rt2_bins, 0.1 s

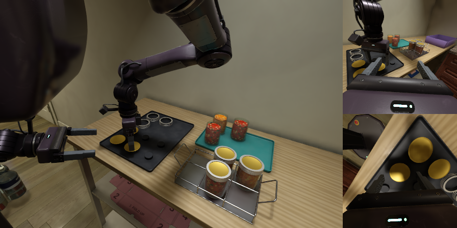R 371 -172 52, 0 0 -100, 100 1 0, 88. L 248 -61 155, 12 -98 -18, -99 -12 0, 100. Base. Camera -192 -202 476, 85 -21 -48, -22 -98 3

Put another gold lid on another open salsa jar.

0 128 128 122 128 128 128 51 128 128 128 128 128 128 23 128 128 128
